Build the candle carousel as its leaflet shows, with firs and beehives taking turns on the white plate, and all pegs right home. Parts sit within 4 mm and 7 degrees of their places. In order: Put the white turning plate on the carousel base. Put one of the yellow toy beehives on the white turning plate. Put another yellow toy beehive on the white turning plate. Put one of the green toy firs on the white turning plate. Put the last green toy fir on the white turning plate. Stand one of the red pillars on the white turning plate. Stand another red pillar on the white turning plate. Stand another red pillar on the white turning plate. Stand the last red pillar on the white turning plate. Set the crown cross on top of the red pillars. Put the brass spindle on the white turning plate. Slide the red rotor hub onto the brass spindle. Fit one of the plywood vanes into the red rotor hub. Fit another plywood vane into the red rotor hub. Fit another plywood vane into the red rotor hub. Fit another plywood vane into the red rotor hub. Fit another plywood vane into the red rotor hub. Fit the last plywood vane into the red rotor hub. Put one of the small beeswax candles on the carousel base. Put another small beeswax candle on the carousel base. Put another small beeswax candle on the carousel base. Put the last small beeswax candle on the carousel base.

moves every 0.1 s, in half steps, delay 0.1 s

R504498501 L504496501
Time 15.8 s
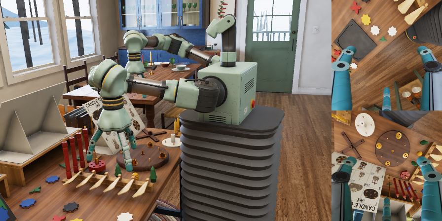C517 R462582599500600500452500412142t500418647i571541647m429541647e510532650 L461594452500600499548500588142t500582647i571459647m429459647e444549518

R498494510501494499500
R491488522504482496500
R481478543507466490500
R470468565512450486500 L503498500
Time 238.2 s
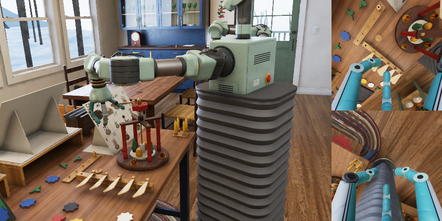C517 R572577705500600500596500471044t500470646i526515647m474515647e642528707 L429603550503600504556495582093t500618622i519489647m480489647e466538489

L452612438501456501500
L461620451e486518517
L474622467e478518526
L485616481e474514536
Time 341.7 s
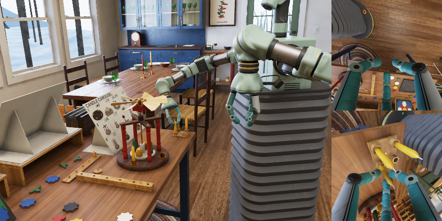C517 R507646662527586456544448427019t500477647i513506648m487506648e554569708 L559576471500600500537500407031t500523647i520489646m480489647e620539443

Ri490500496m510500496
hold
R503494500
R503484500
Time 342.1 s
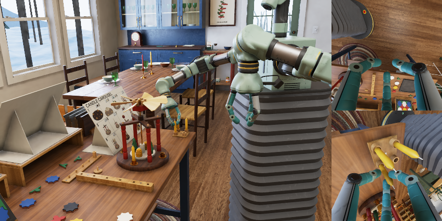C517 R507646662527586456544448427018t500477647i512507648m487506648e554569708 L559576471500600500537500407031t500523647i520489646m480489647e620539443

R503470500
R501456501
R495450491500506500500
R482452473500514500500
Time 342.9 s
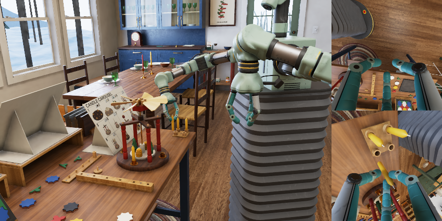C517 R502637656521586454536449422018t500477647i512507648m487507648e553566708 L559576471500600500537500407031t500523647i520489646m480489647e620539443

R424480384501554501500
R424480384501556501500e452508441
R426482385501554501500e452508435
R430482390501552501500
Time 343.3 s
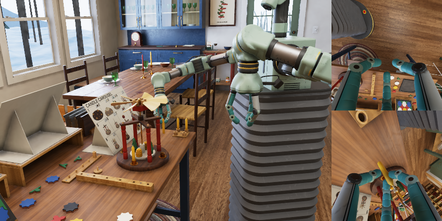C517 R490634637507587451512450414018t500477647i512507648m487507648e546568700 L558576471500600500536500407031t500523647i520489646m480489647e620539443

R438488401501546501500
R451494417500538503500
R466504433500526503500
R480512450
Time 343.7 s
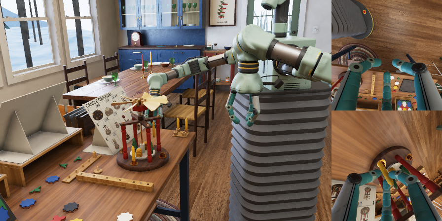C517 R478632621494587451489451413018t500477647i512507648m487507648e539569690 L559576471500600500536500407031t500523647i520489646m480489647e620539443

R489512469
R496508484
hold
hold
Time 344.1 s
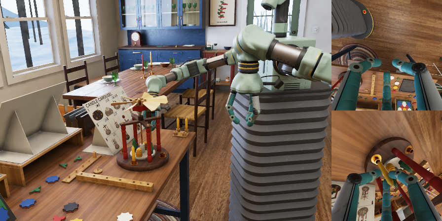C517 R475634614490587452485451414018t500477647i512507648m487507648e537571684 L559576471500600500536500407031t500523647i520489646m480489647e620539443

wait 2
R501500504
R501502504
R500506506
R501508504
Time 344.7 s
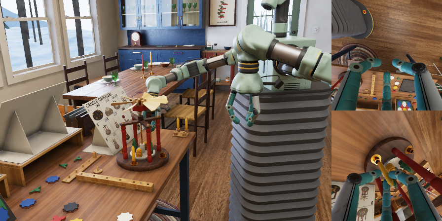C517 R475635614490587452485451414018t500477647i512507648m487507648e537572684 L559576471500600500537500407031t500523647i520489646m480489647e620539443

R503510503
R503508503
R504506501
R503504503
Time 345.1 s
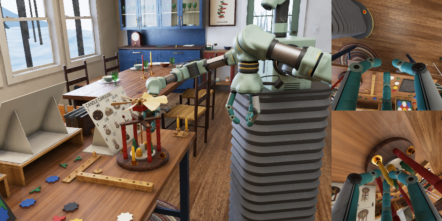C517 R475637614490587452485451414018t500477647i512507648m487507648e537573684 L559576471500600500537500407031t500523647i520489646m480489647e620539443

R504504501
R503506503
R503508503
R503510503
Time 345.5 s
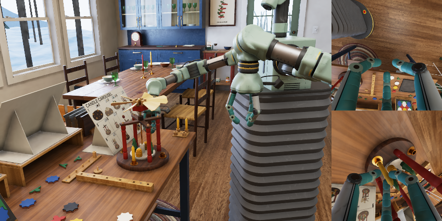C517 R475638614490587452485451414018t500477647i512507648m488507648e537573684 L559576471500600500536500407031t500523647i520489646m480489647e620539443

R503510503
R504510501
R503510503
R504510501
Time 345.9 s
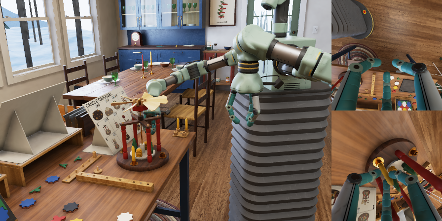C517 R475640614490587452485451414018t500477647i512507648m488507648e537574683 L559576471500600500537500407031t500523647i520489646m480489647e620539443

hold
hold
hold
hold
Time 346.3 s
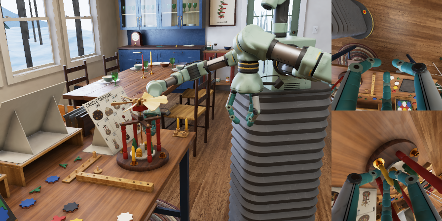C517 R475641614490587452485451414018t500477647i512507648m487507648e538575683 L559576471500600500537500407031t500523647i520489646m480489647e620539443

hold
Ri495500498m505499498
Ri500499500m500499500
Rt500498500i501501500m499501500
R503498503t500497500i502501500m498502500
R503490509t500495500i503502500m497502500
R504478513t500497500i503502500m497502500
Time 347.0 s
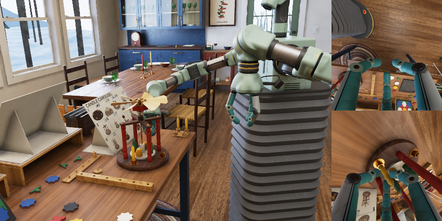C517 R475641614490587452485451414023t500474647i514508648m485508648e538575683 L559576471500600500537500407031t500523647i520489646m480489647e620539443

R505462520t500501500i504503500m496502500
R508454526500498500500t500505500i505503499m495503499
R515458533500486500500m497502499
R522466540499468499500
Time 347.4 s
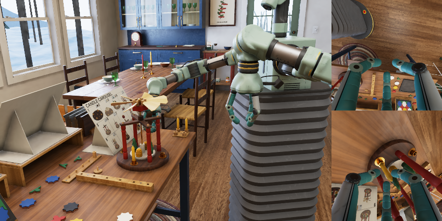C517 R476636617490587452485451414029t500476647i519510647m481510647e538573686 L559576471500600500536500407031t500523647i520489646m480489647e620539443

R534480550499442499500i501501500
R543490556499420499500
R551496562499404499500
R554498562499398499500
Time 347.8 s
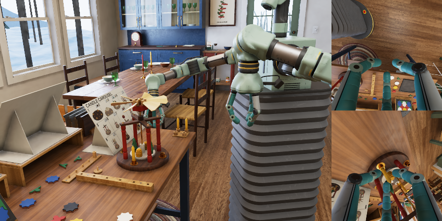C517 R482633625506587451512451414030t500477647i520512647m480511647e538569689 L559576471500600500537500407031t500523647i520489646m480489647e620539443

R557498562499396499500
R558498561499396499500
R558498561499396499500
R558498561499396499500
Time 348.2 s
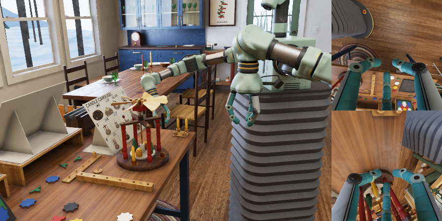C517 R491634635532587462556450434030t500477647i520512647m480511647e535564685 L559576471500600500536500407031t500523647i520489646m480489647e620539443

R558498561499396499500
R560500562499396499500
R561500561500396497500
R561500561500394497500
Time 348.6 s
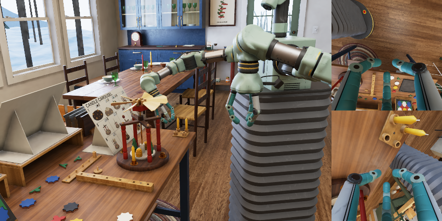C517 R501634645548586485583450475030t500477647i520512647m480511647e533559683 L559576471500600500536500407031t500523647i520489646m480489647e620539443

R561500561501394499500
R561500561501396499500
R557500553501400499500
R551500548500408497500
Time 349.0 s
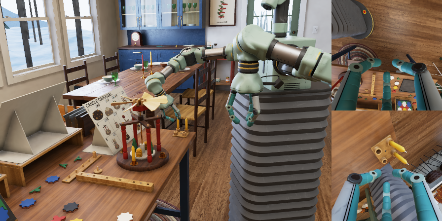C517 R510634655549586515582449524030t500477647i520512647m480511647e532553684 L559576471500600500537500407031t500523647i520489646m480489647e620539443

R544506540500428497500
R539512538499450499500
R532520530500472500500
R526524525
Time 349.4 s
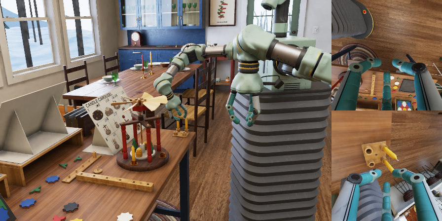C517 R517636662540586533566448554030t500477647i520512647m480511647e534549688 L559576471500600500537500407031t500523647i520489646m480489647e620539443

R518520516
hold
hold
hold
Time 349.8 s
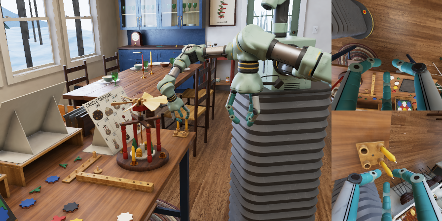C517 R519639664539585534564448557030t500477647i520512647m480511647e535550690 L559576471500600500537500407031t500523647i520489646m480489647e620539443

hold
R507508504
R513520507
R518532513499502501500
R521536516
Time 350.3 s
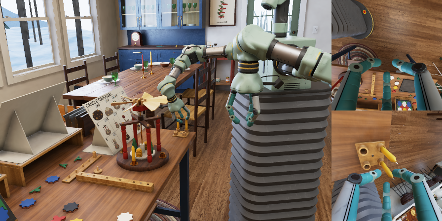C517 R520641665539586534564448556030t500477647i520512647m480511647e536551690 L559576471500600500536500407031t500523647i520489646m480489647e620539443

R520534515
R515526513
R511516509
hold
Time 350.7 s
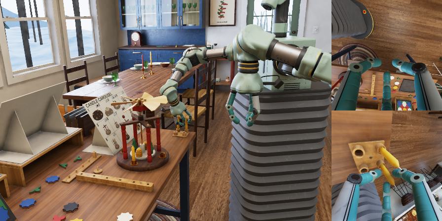C517 R523646667539586533565449556030t500477647i520512647m480511647e537555692 L559576471500600500536500407031t500523647i520489646m480489647e620539443

hold
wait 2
Ri496498501m504498501
hold
hold
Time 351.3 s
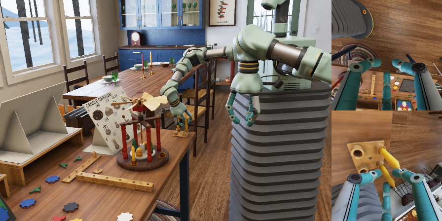C517 R523647667539586533565449556029t500477647i520511647m480511647e537555692 L559576471500600500537500407031t500523647i520489646m480489647e620539443

Ri496497500m504498500
Ri495497499m505497499
Ri495497499m505497499
Ri495497499m505498499
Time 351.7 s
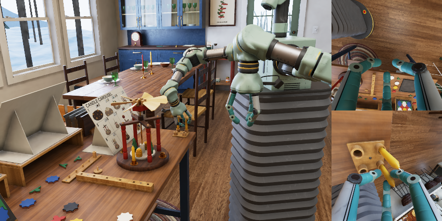C517 R523647667539586533565449556022t500477647i515508648m485508648e537555692 L559576471500600500537500407031t500523647i520489646m480489647e620539443

Ri494497499m506497499
Rm507498498
Ri492497497m508498497
Ri491498496m509498496
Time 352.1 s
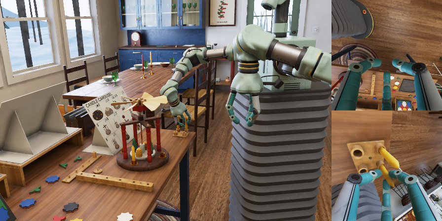C517 R523647667539586533565449556019t500477647i513506648m487506648e537555692 L559576471500600500537500407031t500523647i520489646m480489647e620539443

Ri490498496m510498496
Ri490499496m510499496
hold
R501494501
R501484501
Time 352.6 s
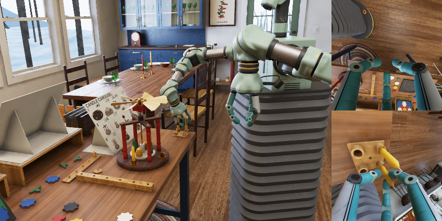C517 R523647667539586533565449556018t500477647i513506648m488506648e537555692 L559576471500600500537500407031t500523647i520489646m480489647e620539443

R501470501
R501458501
R500446494500498500500
R499440482500496500500
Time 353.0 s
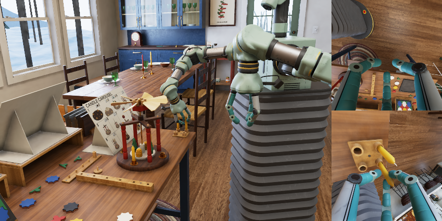C517 R523642667539586533565449556018t500477647i513506648m488506648e538553693 L559576471500600500536500407031t500523647i520489646m480489647e620539443

R495444457500478500500
R491458431500450500500
R486472402500424500500
R484478382500410500500
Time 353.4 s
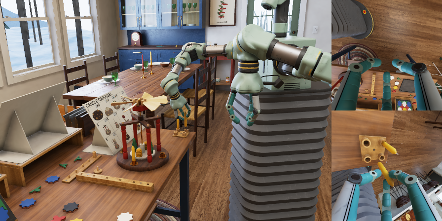C517 R522634660533586539556449566018t500477647i513506648m488506648e535547690 L559576471500600500537500407031t500523647i520489646m480489647e620539443

R481482368500404500500
R481482365499402501500
R483482364499402501500
R481482365499402501500
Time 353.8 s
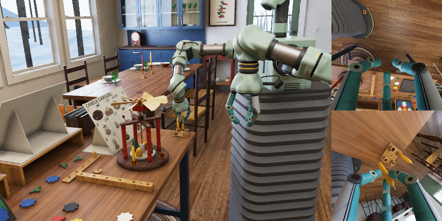C517 R517632639509586550515449585018t500477647i513506648m488506648e526543671 L558576471500600500537500407031t500523647i520489646m480489647e620539443

R483482367499402501500
R480482367497402500500
R480482367497402500500e496474392
R480482367497402500500e500478408
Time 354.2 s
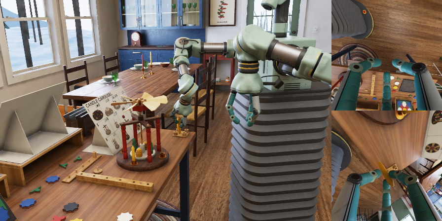C517 R513629618482586547469450581018t500477647i513506648m488506648e522538650 L559576471500600500537500407031t500523647i520489646m480489647e620539443

R480484369497402500500
R480482375497402500500
R479486389497402500500
R480492411497402500500
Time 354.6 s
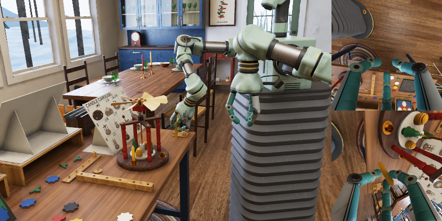C517 R509627596461587530431451553018t500477647i513506648m488506648e522534636 L559576471500600500537500407031t500523647i520489646m480489647e620538443

R473502429497418500500
R457514436499444501500
R443526447500470500500
R438536462
